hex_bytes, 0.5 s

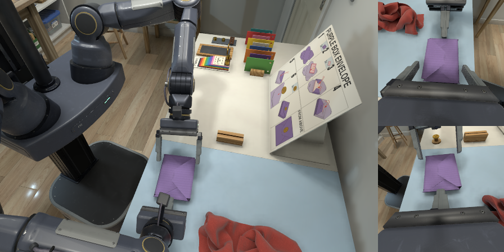R -48 627 270, 11 62 78, 99 0 -14, 0. L -28 605 400, -4 70 -71, -99 8 13, 110. Base. Camera 650, 1 75 66, 100 -1 0

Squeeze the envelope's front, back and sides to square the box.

800800800800800800FFF76F8218AE7FA7F981300D800800800
